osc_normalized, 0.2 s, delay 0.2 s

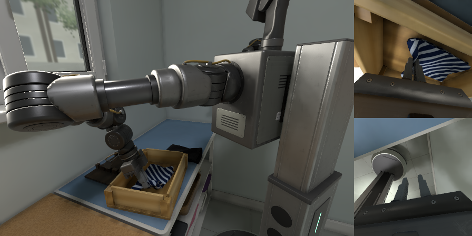R 426 -221 183, -12 -8 -99, 54 -84 0, 26. L 214 416 41, -22 -31 -93, 82 -58 0, 5. Base. Camera -296 565 456, 83 -48 -29, -50 -86 -2

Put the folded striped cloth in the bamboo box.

[0.000, 0.000, 0.000, 0.000, 0.000, 0.000, 0.52, 0.001, 0.001, 0.002, 0.000, 0.000, 0.000, 0.35, 0.000, 0.000, 0.000]
